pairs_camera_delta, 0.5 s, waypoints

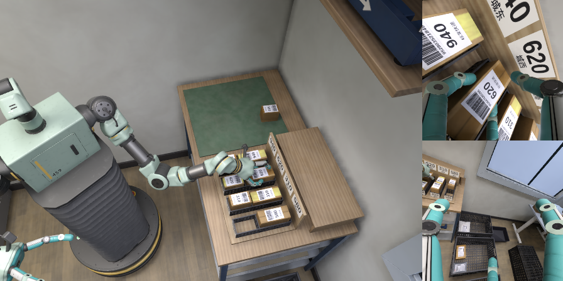R -393 329 787, 93 28 22, -13 85 -51, 142, tips 0 -82 147, 71 41 147, -71 41 147. L 221 139 1365, 76 22 62, 62 -55 -56, 61, tips 0 41 147, 32 -20 146, -32 -19 146. Base. Camera 1317, -1 -56 -83

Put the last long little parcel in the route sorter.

R: position x=+0 y=-1 z=+0 middle middle_x=+0 middle_y=+0 middle_z=+0 | L: position x=+0 y=+1 z=+2 rotation rx=+0.4 ry=+0.4 rz=-0.2 grip=-13 thumb thumb_x=+0 thumb_y=+7 thumb_z=+0 index index_x=-13 index_y=-4 index_z=-4 middle middle_x=+14 middle_y=-3 middle_z=-5 | base forward=+0 left=+1 turn_left=+0.0
